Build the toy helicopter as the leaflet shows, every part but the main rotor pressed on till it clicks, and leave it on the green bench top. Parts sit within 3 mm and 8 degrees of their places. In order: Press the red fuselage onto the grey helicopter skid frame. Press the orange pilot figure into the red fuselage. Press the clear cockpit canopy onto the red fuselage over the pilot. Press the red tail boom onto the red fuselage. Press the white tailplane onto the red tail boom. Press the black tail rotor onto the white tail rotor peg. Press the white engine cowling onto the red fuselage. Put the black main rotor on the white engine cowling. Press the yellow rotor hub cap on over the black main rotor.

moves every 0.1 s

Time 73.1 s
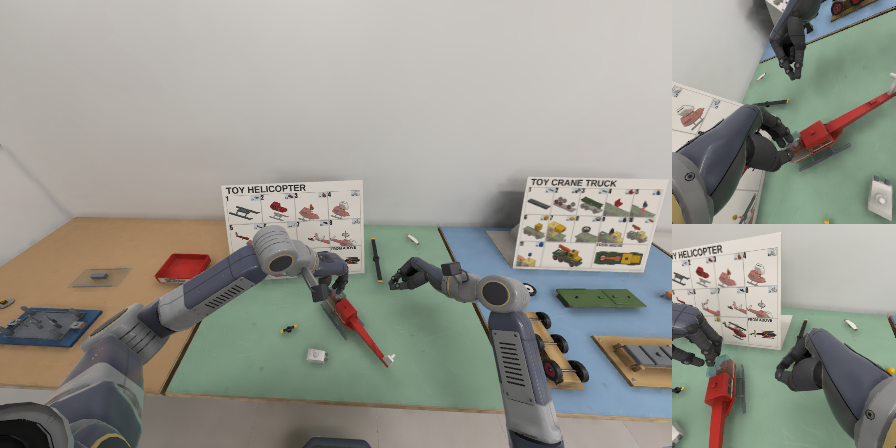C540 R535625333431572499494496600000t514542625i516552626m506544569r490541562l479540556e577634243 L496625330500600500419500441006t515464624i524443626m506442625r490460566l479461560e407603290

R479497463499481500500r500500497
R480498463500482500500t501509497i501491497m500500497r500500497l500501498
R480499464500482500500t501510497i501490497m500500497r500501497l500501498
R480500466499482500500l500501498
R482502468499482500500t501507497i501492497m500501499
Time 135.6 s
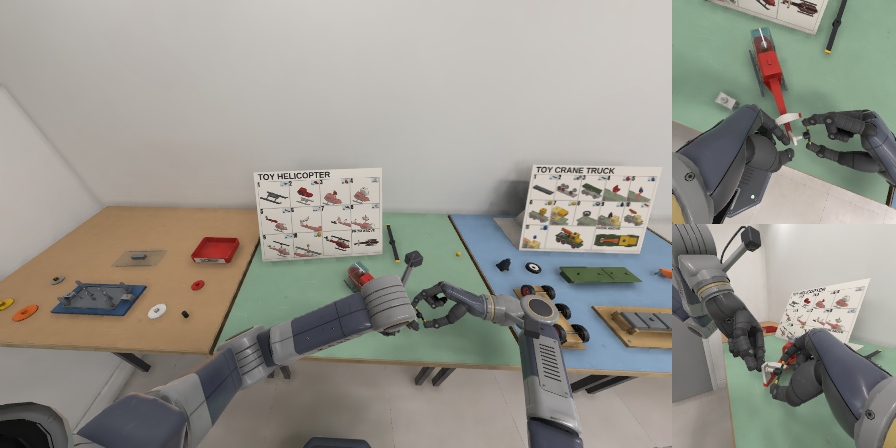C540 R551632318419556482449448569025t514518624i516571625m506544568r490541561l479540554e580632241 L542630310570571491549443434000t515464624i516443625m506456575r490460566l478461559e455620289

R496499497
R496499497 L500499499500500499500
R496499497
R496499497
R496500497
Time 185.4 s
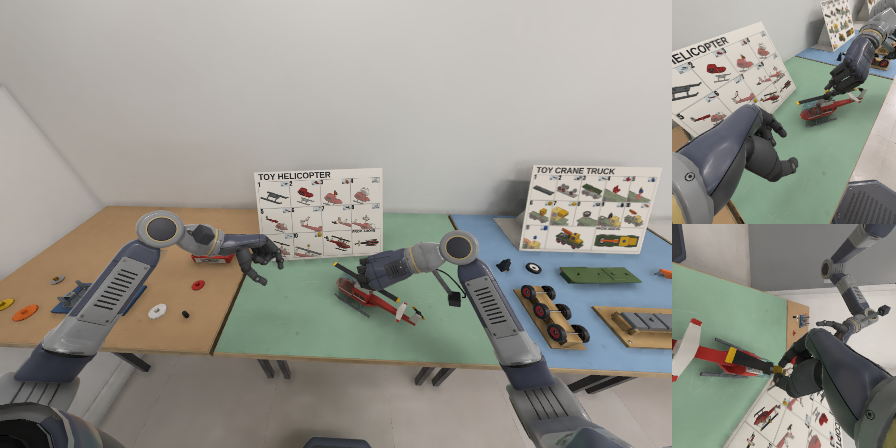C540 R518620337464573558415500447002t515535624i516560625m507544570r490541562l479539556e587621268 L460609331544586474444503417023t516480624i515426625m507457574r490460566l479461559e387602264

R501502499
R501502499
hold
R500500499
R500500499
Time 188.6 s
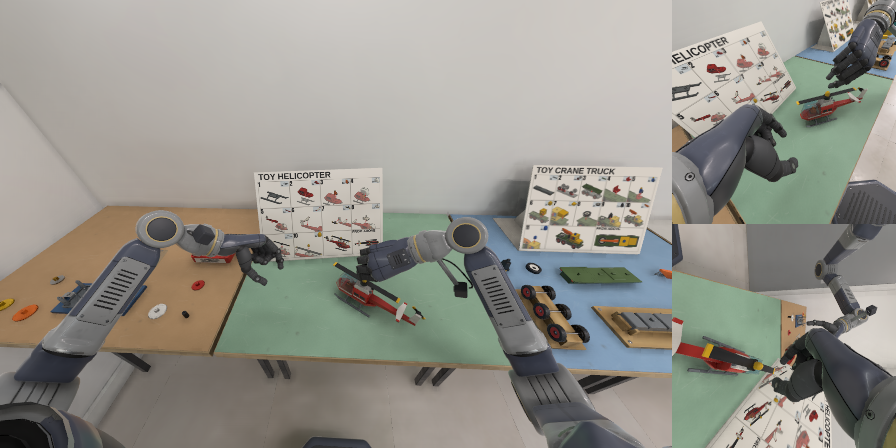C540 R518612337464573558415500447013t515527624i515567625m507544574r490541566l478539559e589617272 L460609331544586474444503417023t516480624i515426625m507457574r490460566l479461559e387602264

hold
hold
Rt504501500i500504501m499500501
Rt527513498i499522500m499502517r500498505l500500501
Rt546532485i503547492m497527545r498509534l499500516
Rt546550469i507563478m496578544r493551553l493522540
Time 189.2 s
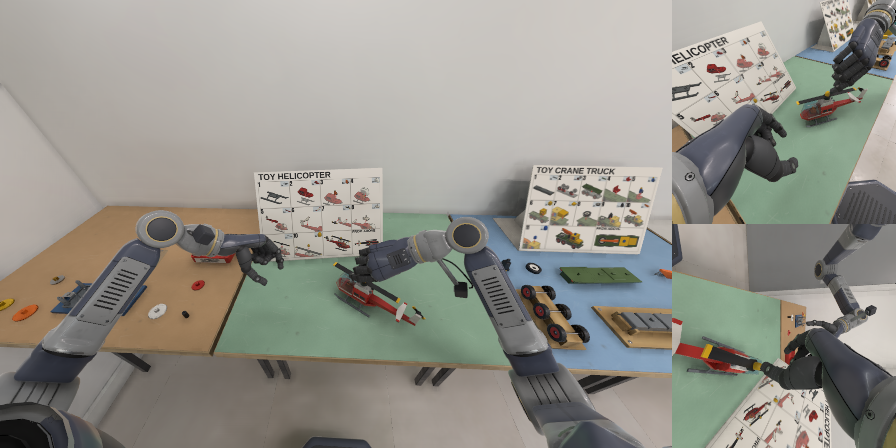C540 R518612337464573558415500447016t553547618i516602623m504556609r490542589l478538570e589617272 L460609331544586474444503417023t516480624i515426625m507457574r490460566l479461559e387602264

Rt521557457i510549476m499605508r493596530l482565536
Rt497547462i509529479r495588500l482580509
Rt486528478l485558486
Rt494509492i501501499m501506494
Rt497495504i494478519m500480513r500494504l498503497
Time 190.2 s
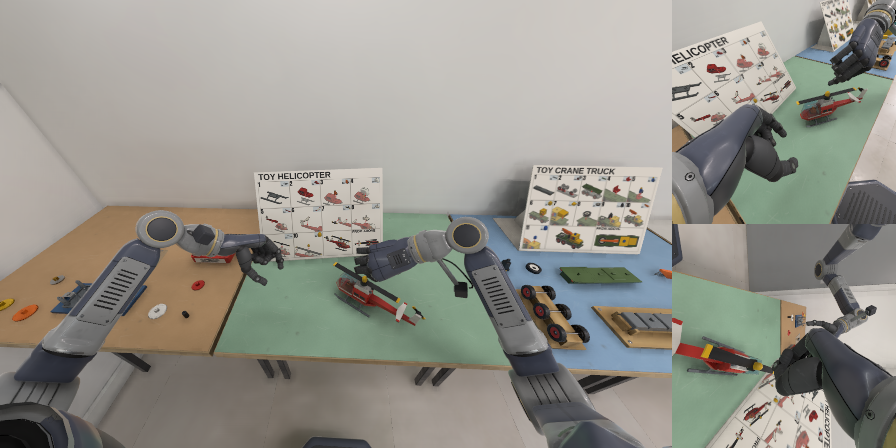C540 R518612337464573558415500447000t530552584i517551626m506545579r490540574l477539569e589617272 L460609331544586474444503417023t516480624i515426625m507457574r490460566l479461559e387602264

Rt490490498l503498487
Rt496497498i500498500r500500494l501500495
R501499500496500499500t497497498i500498500r500501495l500500496
R501499501489500499500i501497499
R501500502484500498500i500499500e503483519
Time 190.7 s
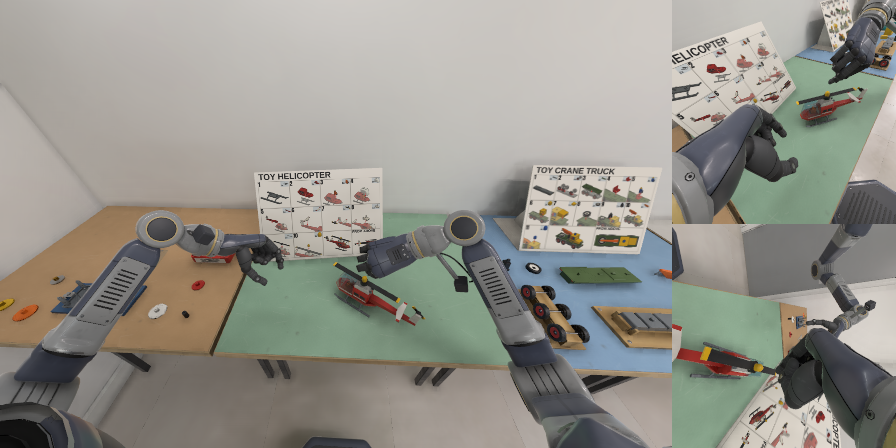C540 R518612337465580549415495448000t521545581i518546624m506543575r490540566l478538560e589615275 L460609331544586474444503417023t516480624i515426625m507457574r490460566l479461559e387602264

R501500503482500498500
R501500503483500498500
R501500502483500498500
R501500502483500498500
R501500503483500498500
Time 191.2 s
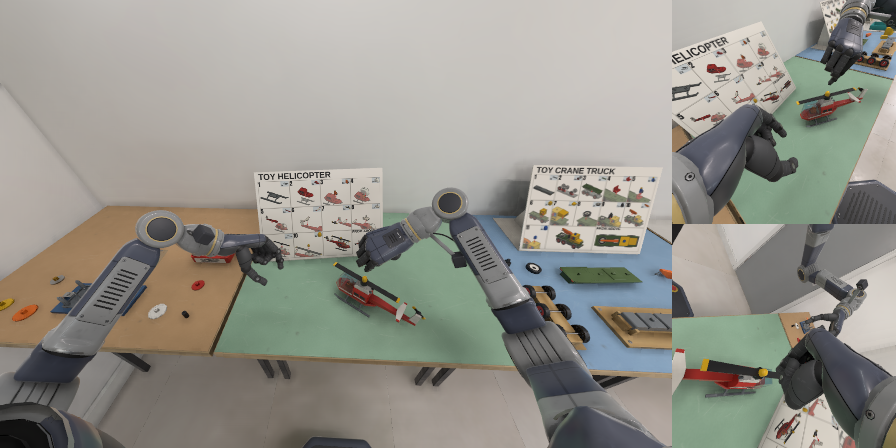C540 R519613338468593520415481452000t521544581i517548625m506543575r490540566l478538560e588606285 L460609331544586474444503417023t516480624i515426625m507457574r490460566l479461559e387602264

R501500503483500498500
R501501502483500498500
R501501502482500498500
R501501502482500498500e491486515
R501505502485500498500
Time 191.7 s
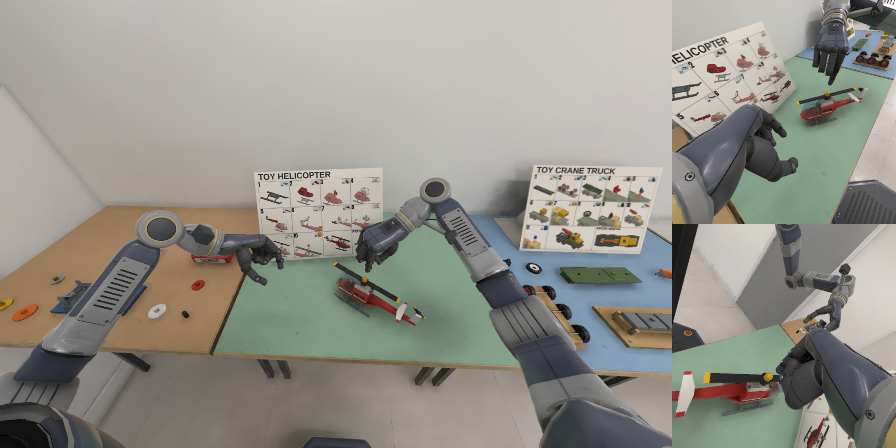C540 R519613338472595488414470460000t521544581i517548625m506543575r490540566l478538560e584599293 L460609331544586474444503417023t516480624i515426625m507457574r490460566l479461559e387602264

R501511502488500498500
R500511501492500499500
hold
hold
R501499498
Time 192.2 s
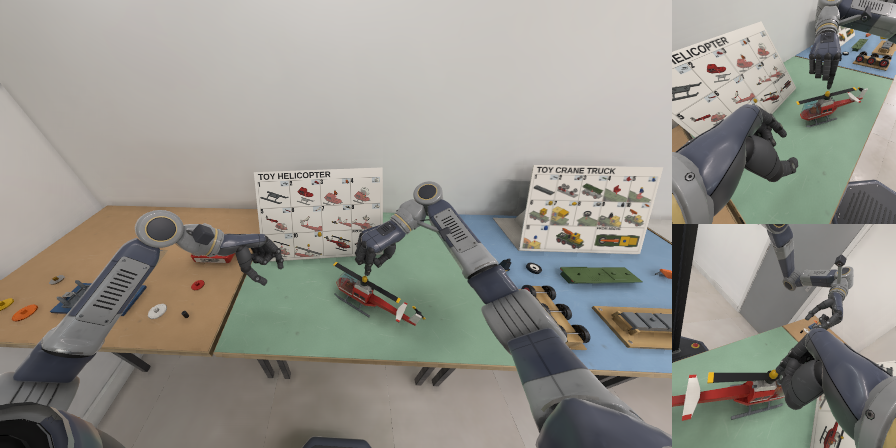C540 R519617338473594478413467463000t521544581i517548625m506543575r490540566l478538560e581598295 L460609331544586474444503417023t516480624i515426625m507457574r490460566l479461559e387602264

hold
R500501499
R498502498
R497503498
R498503498
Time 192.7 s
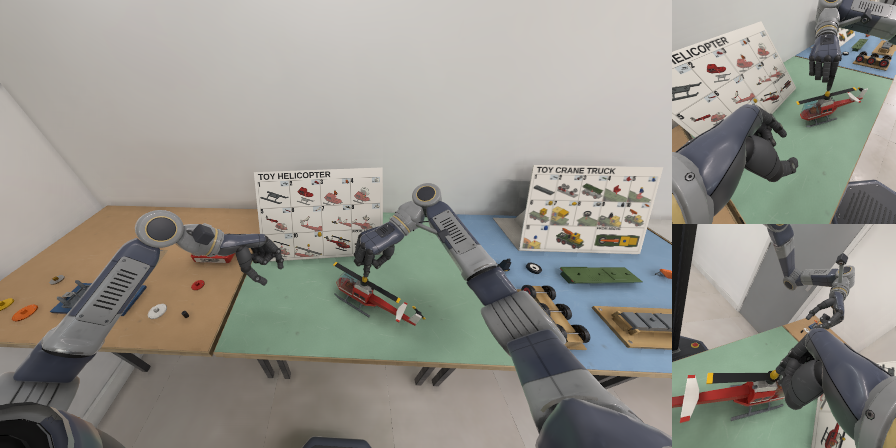C540 R518618338473594479413467463000t521544581i517548625m506543575r490540566l478538560e581599295 L460609331544586474444503417023t516480624i515426625m507457574r490460566l479461559e387602264

R500504499
R501504499
R501504499i500499500
R501506499
R501507499
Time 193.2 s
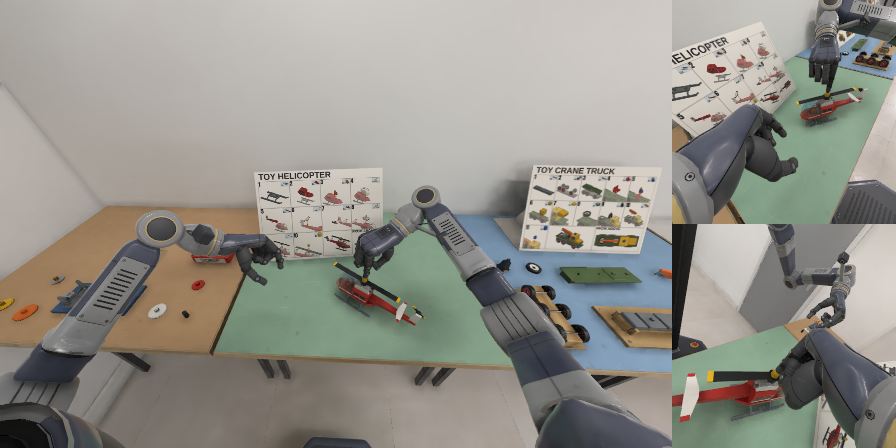C540 R518619338473594479413466463000t521544581i517548625m506543575r490540566l478538560e580600295 L460609332544586474444503417023t516480624i515426625m507457574r490460566l479461559e387602264

R501507499
R501508499
hold
R500506499
R500501499
R501496499
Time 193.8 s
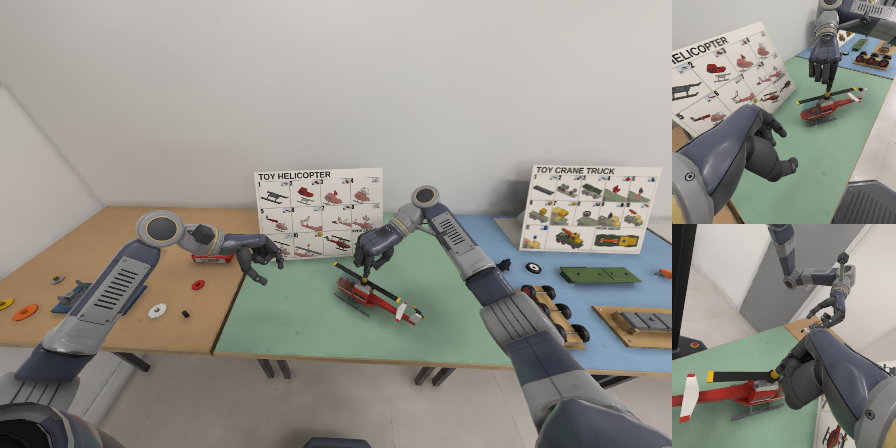C540 R518619338473594478413467463000t521544581i517547624m506543575r490540566l478538560e580600295 L460609332544586474444503417023t516480624i515426625m507457574r490460566l479461559e387602264

R501491499
R501486498
R500483498
R500487498i500501500
R500494499
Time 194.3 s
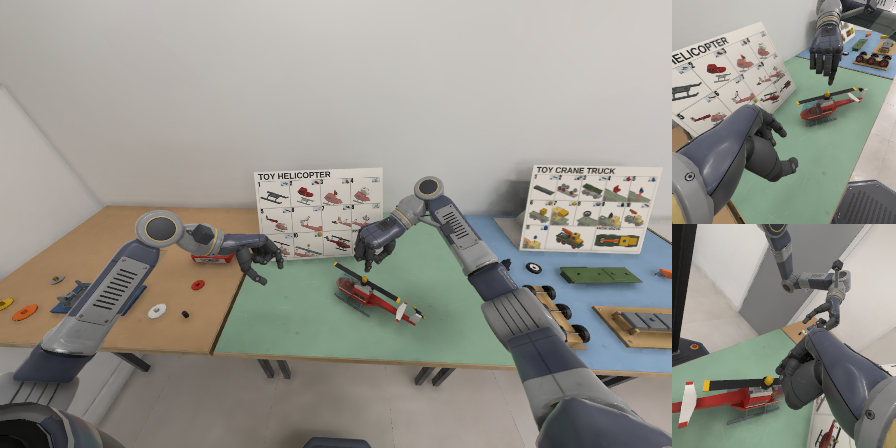C540 R518613338473594479413467463000t521544580i518546624m506543575r490540566l478538560e580598296 L460609331544586474444503417023t516480624i515426625m507457574r490460566l479461559e387602264

hold
hold
Ri500502501
Rt500501502i499505502
Rt499499517i497519505
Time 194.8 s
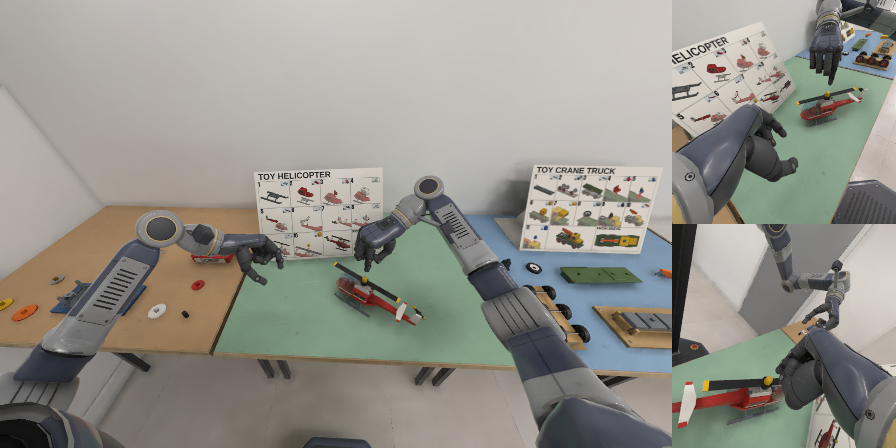C540 R518613338473594479413467463000t521544582i517549625m506543575r490540566l478538560e580597296 L460609331544586474444503417023t516480624i515426625m507457574r490460566l479461559e387602264

Rt497482537i497537504
Rt495453540i498546500
Rt496450525i500541496l501501500
Rt498462506
Rt499483498
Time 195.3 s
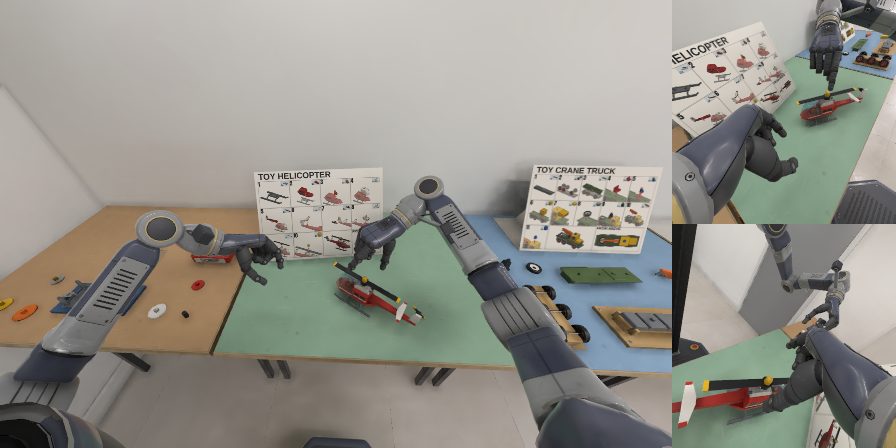C540 R518613338473594479413467463067t515492624i515604624m506543575r490540566l478539560e580597296 L460609331544586474444503417023t516480624i515426625m507457574r490460566l479461559e387602264

hold
Rt500498499
hold
hold
R501500497506500501500t500511501i500487501e507500496
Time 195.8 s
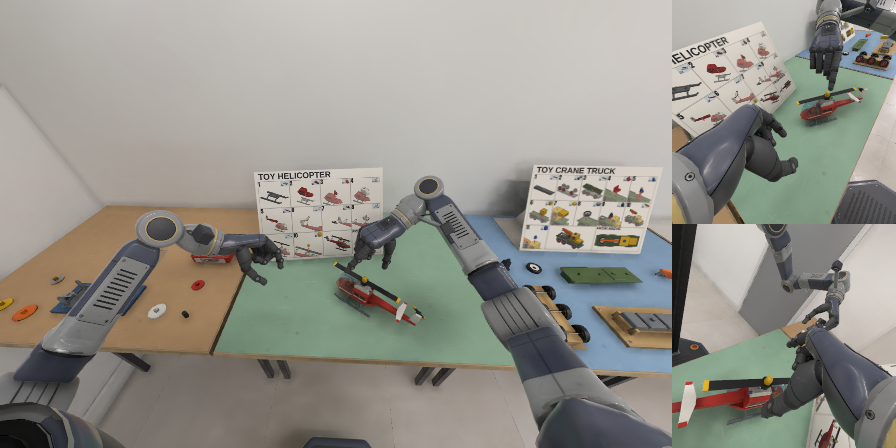C540 R518613338473594480413467463070t515489623i515605624m506543575r490540566l479539560e580597296 L460609331544586474444503417023t516480624i515426625m507457574r490460566l479461559e387602264

R501501496512500501500t500517502i500483502
R501501496515500502500t500516501i500485501
R500501496515500502500t500513500i500487500
R500501497514500502500t500512500i500489500
R500502496514500502500t500513500i500489500
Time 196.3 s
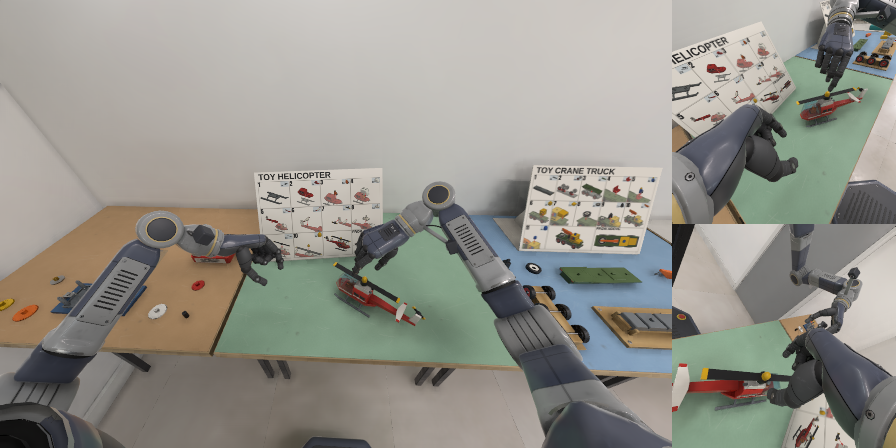C540 R518614338470595506414476455034t515512624i515580625m506543575r490540566l479539560e586602290 L460609331544586474444503417023t516480624i515426625m507457574r490460566l479461559e387602264

R501502496514500502500t500512500i500488500
R501502496514500501500t500509500i500495500
R500502496514500501500t500502500i500495500
R500503496515500502500t500502500i500497500
R500503497515500502500t500502499i500495499m500500499
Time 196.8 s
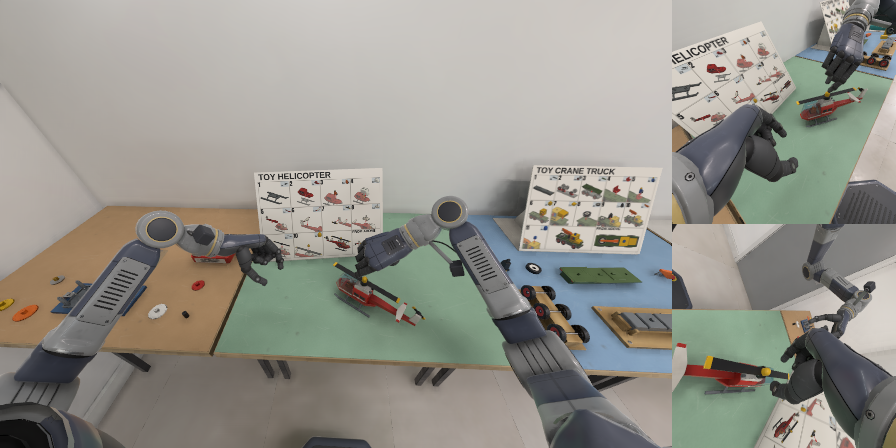C540 R518615337467589532415487450020t515522625i515571626m506543575r490540566l479539560e588609282 L460609331544586474444503417023t516480624i515426625m507457574r490460566l479461559e387602264

R500502497514500502500t501516496i502484496m501500498r500500498l500500498e505511485
R500502496514500502500t500504499i500495499m500501500r500500499l500500499
R501503496514500501500t501511497i501489497m500501498r500500498l501500498
R501503497514500501500t499493502i498508502m500500501r500500501l501500501
R500503497513500502500m500500501
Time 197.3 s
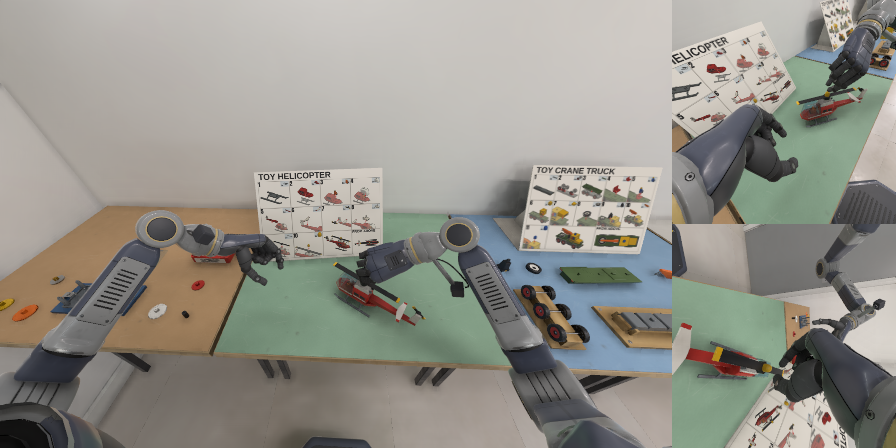C540 R518616337465576554415498448009t516530623i516563624m506543573r490540565l479539559e589616273 L460609331544586474444503417023t516480624i515426625m507457574r490460566l479461559e387602264

R500502498508500501500l500500501
R500500498503500500500
R500499499
Ri500501500
R500500499
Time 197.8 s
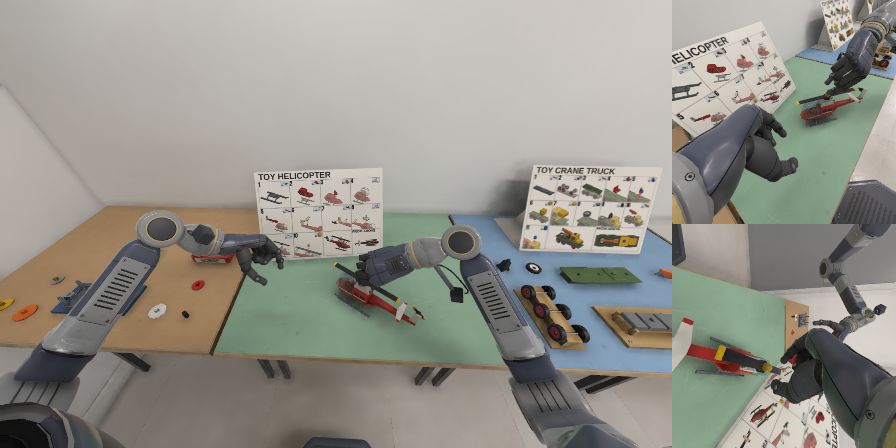C540 R518617337465574558415500448017t515524624i515569625m506544574r490540566l479539559e589619270 L460609331544586474444503417023t516480624i515426625m507457574r490460566l479461559e387602264

R500504499
R500508499
R501509499
R501508499
R501506499
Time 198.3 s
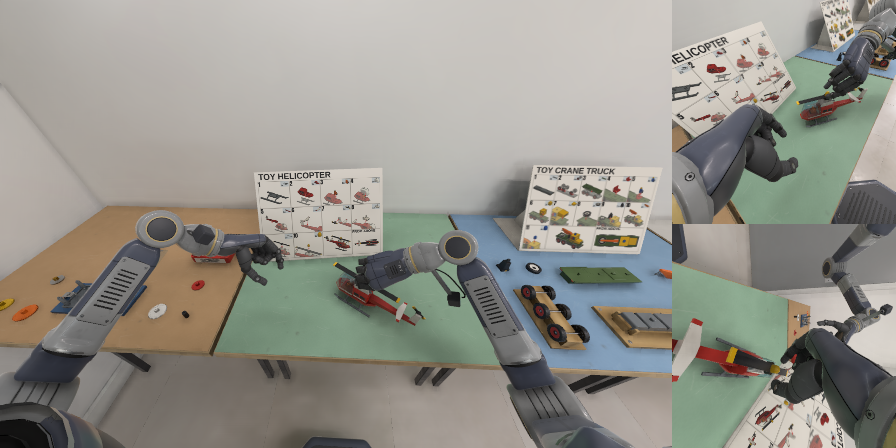C540 R518621337465574558415500448017t515524624i515569625m506544574r490540566l479539559e588621268 L460609331544586474444503417023t516480624i515426625m507457574r490460566l479461559e387602264

R501504499
hold
hold
R500500499
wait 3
Rt500505500i500496500
hold
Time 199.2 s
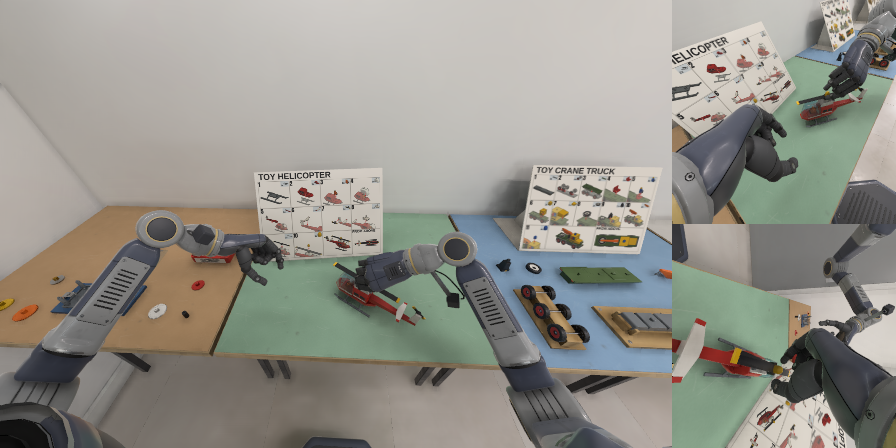C540 R518622337465574558415500448014t515526624i515567625m506544574r490540566l479539559e587621267 L460609331544586474444503417023t516480624i515426625m507457574r490460566l479461559e387602264

Rt500505500i500495500
Rt500504500i500495500
Rt500504500i500495500
Rt500504500i500495500
Rt500504500i501495500
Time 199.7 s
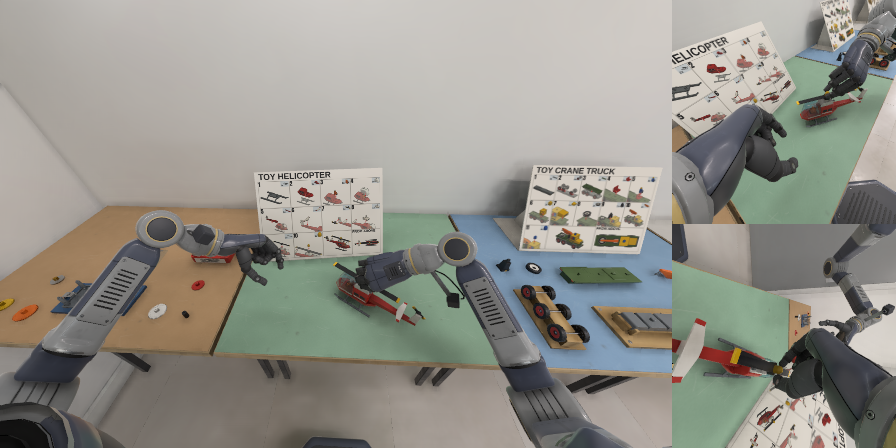C540 R518622337465574558415500448004t515533624i515560626m506544574r490540566l479539559e587621267 L460609331544586474444503417023t516480624i515426625m507457574r490460566l479461559e387602264

Rt500504500i501495500
Rt500504500i500499500
Rt500503499i500496499
Rt501507498i501491497m500500497r500500497l500500498
Rt501508497i502490496l501500497
Rt501510497i502489496m500500497r500500497
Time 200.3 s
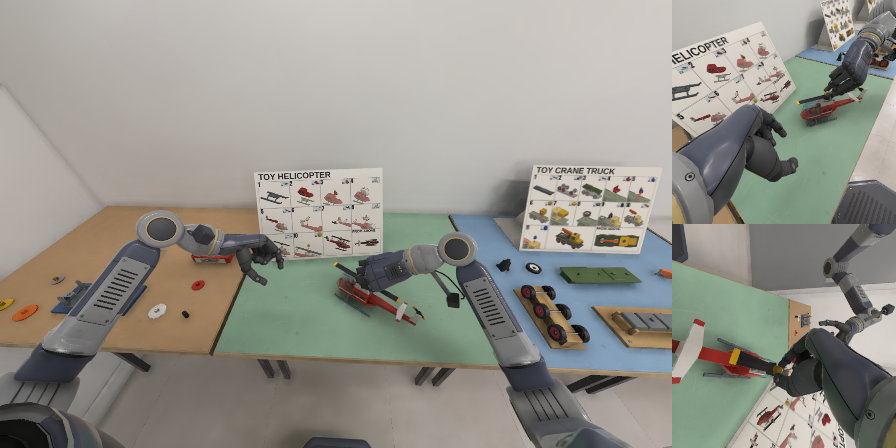C540 R518622337465574558415500448001t515535624i516558625m506544572r490540564l479539558e587621267 L460609331544586474444503417023t516480624i515426625m507457574r490460566l479461559e387602264

Rm500500497r500500497l501501497
Ri501490497m500500497
Rm500500497r500500497l500500498
Rm500500497r500501497l500500498
Rt502510497m500500497l500500498
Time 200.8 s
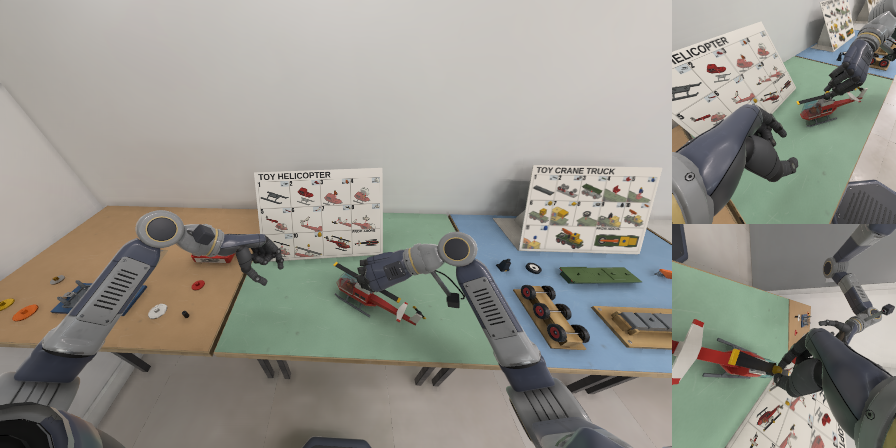C540 R518622337465574558415500448001t515535624i516557625m506544568r490540559l479540554e587621267 L460609332544586474444503417023t516480624i515426625m507457574r490460566l479461559e387602264

Rm500500497r500501497l500501498
hold
Rm500500497r500501498l500501498
R501498499
R501496499
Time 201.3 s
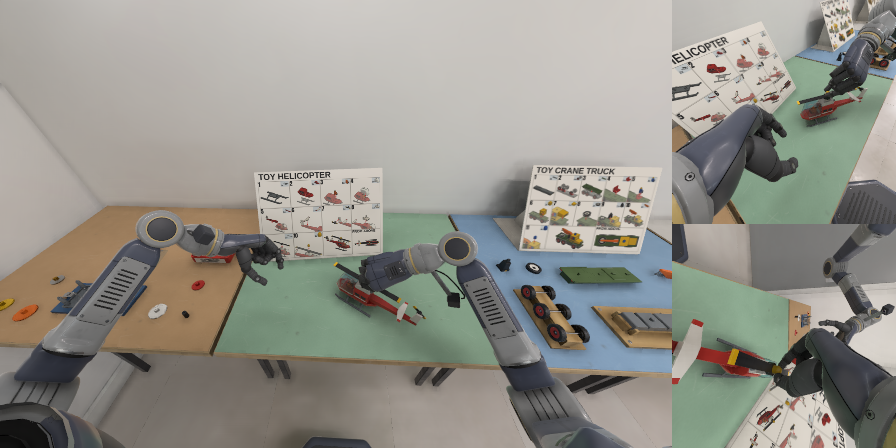C540 R518621337465574558415500448001t515535624i516557625m506544563r490542556l478541551e587621267 L460609331544586474444503417023t516480624i515426625m507457574r490460566l479461559e387602264

R500496499m500501499r499502499l500501500
hold
R500498499
hold
hold
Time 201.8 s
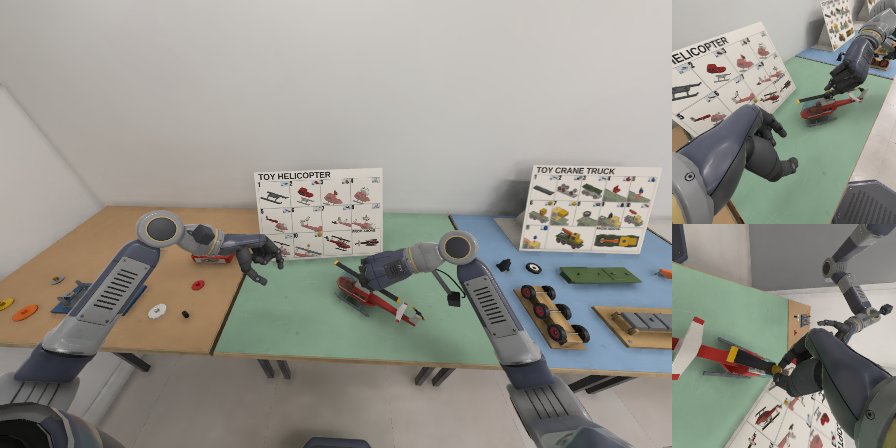C540 R518621337465574558415500448001t515535624i516557625m506545563r489543556l478542551e588621268 L460609331544586474444503417023t516480624i515426625m507457574r490460566l479461559e387602264

hold
hold
hold
hold
hold
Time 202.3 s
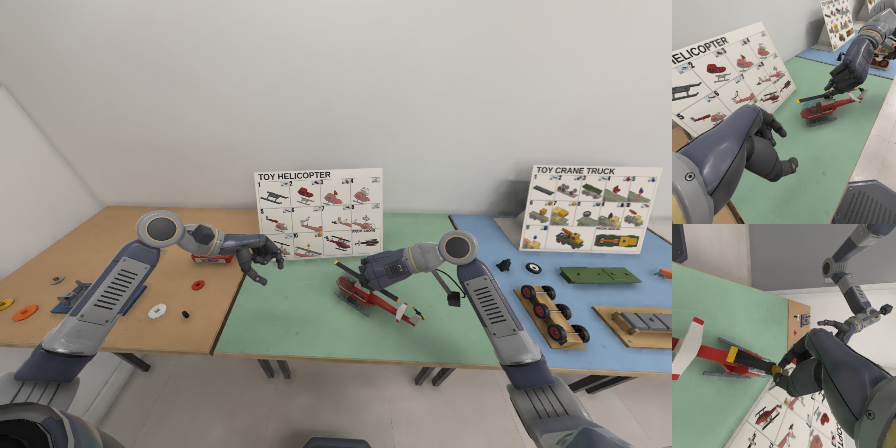C540 R518620337465574558415500448001t515535624i516557625m506545563r489543556l478542551e588621268 L460609331544586474444503417023t516480624i515426625m507457574r490460566l479461559e387602264

hold
R500501499
R500502499
hold
R501500499
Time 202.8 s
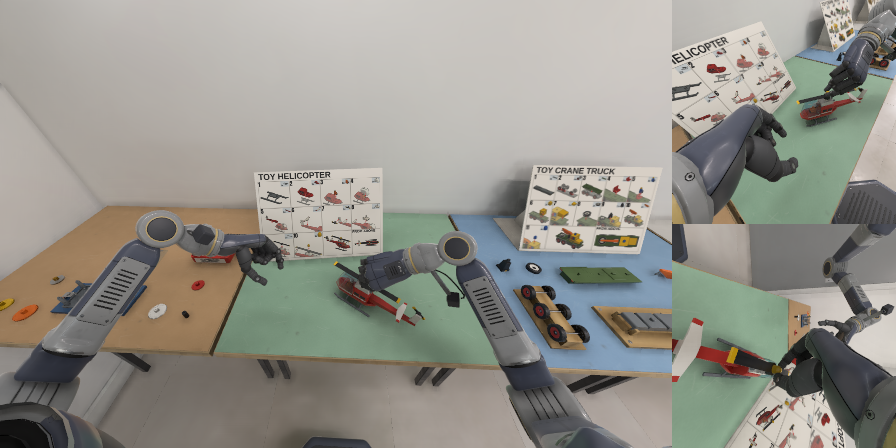C540 R518621337465574558415500448001t515535624i516557625m506545563r489543556l478542551e587621267 L460609331544586474444503417023t516480624i515426625m507457574r490460566l479461559e387602264

hold
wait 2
Rt500508498i501493498
Rt500503499i500497499
Rt500499500i500501500
Rt500498500i500502500
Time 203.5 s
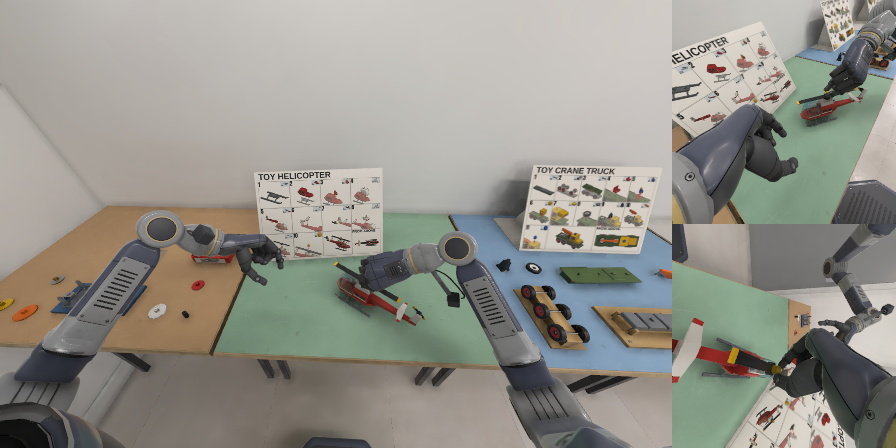C540 R518621337465574558415500448003t515534624i516559626m506545563r489543556l478542551e587621267 L460609331544586474444503417023t516480624i515426625m507457574r490460566l479461559e387602264

Rt500497500i499503500
Rt500496500i499504500
Rt500488500i499512500m500498503r500498504l501498503
Rt500490500m500499503r500499503l500499503
Ri500508500m500499507r500498507l500499504
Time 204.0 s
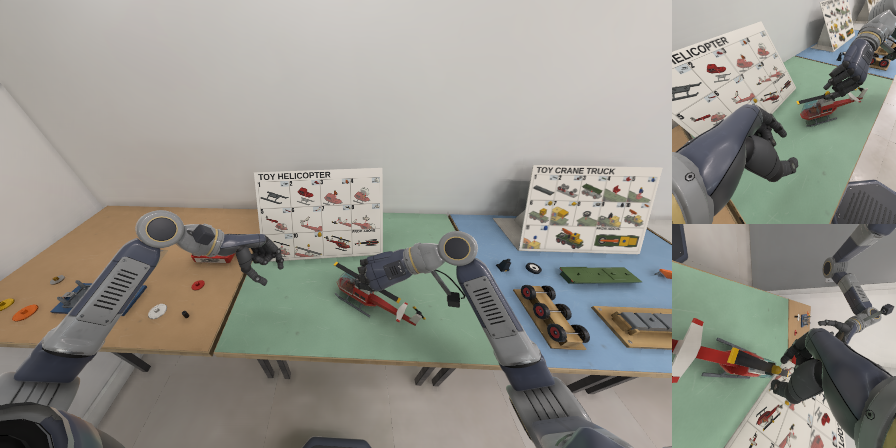C540 R518621337465574558415500448019t515523624i515570626m506544565r490542559l478541554e587621267 L460609331544586474444503417023t516480624i515426625m507457574r490460566l479461559e387602264

Rm500500506r500499504
Rm500500506l501498504
Rm500500505r500500502
R501498498m500500502l501499503
R502489495m500500502r500500502
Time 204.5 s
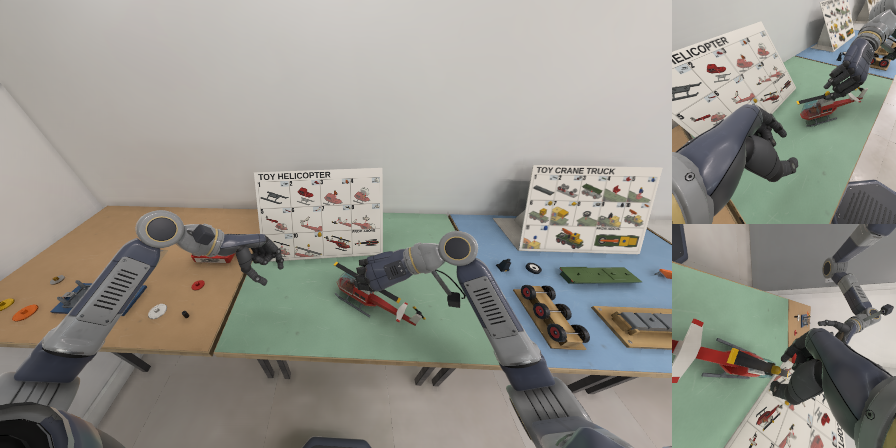C540 R518620337465574558415500448021t515522624i515572626m507543573r490541564l478539559e587621267 L460609331544586474444503417023t516480624i515426625m507457574r490460566l479461559e387602264

R505479492r500500502
R511475488
R518477484r500499501
R524481481e513496490
R529487478e513499484
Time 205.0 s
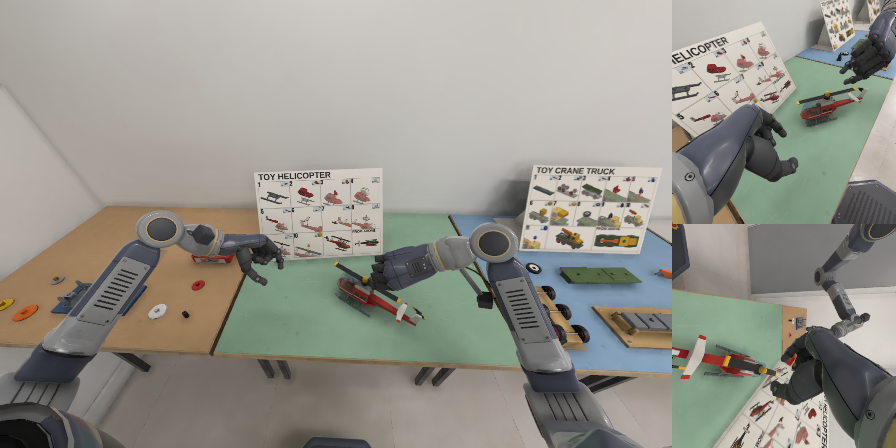C540 R527609329465573558415501448021t515521624i515572626m507543574r490540566l479539559e592619266 L460609331544586474444503417023t516480624i515426625m507457574r490460566l479461559e387602264

R532491477
R531493478
R525494482
R518495487
R510498492
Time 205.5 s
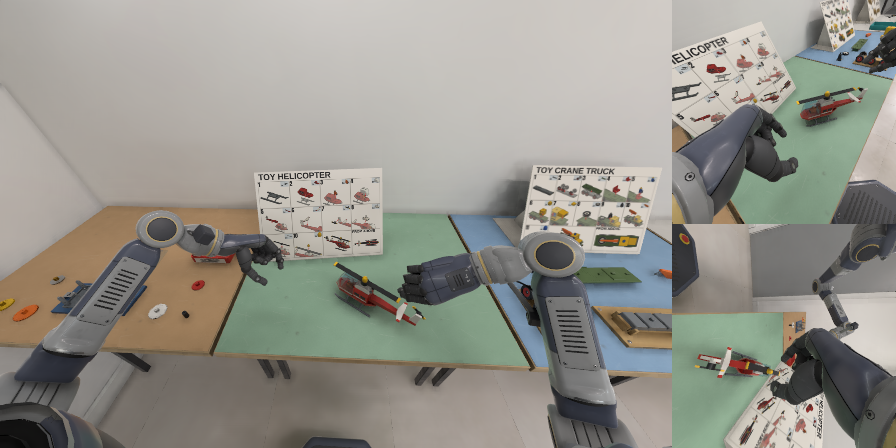C540 R541606320465573558415500448021t515521624i515572626m507543574r490540566l479539559e596620257 L460609332544586474444503417023t516480624i515426625m507457574r490460566l479461559e387602264

hold
hold
hold
hold
R500499499
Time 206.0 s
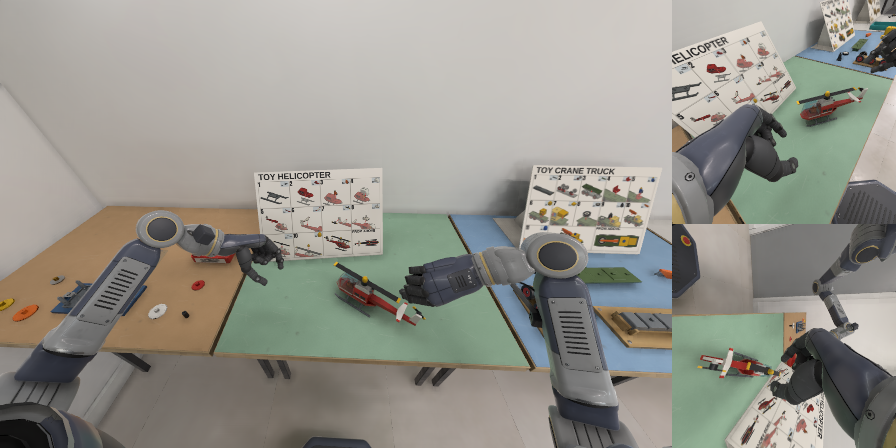C540 R541606319465574558415500448021t515521624i515572626m507543574r490540566l479539559e596620257 L460609332544586474444503417023t516480624i515426625m507457574r490460566l479461559e387602264

hold
hold
hold
hold
hold
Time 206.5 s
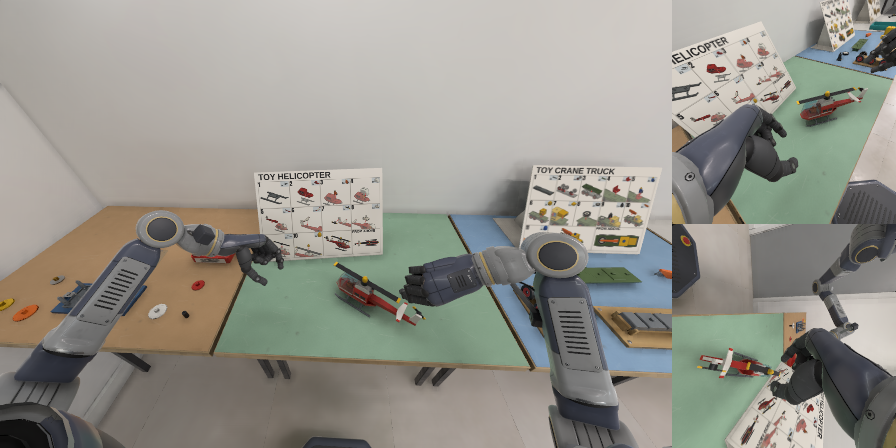C540 R541606319465574558415500448021t515521624i515572626m507543574r490540566l479539559e596620257 L460609332544586474444503417023t516480624i515426625m507457574r490460566l479461559e387602264

done
